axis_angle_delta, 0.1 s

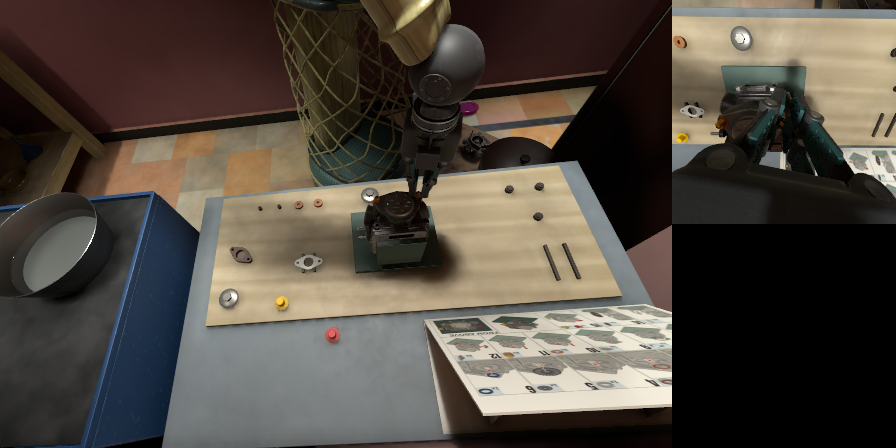R 631 -515 182, 0 0 -100, 88 48 0, 9. Camera 785 -843 670, -39 29 -87, 74 67 -10

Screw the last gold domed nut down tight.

position: 0.6 0.2 -0.1; rotation: 0.00 0.00 -1.00 19.0; gripper: 0.7
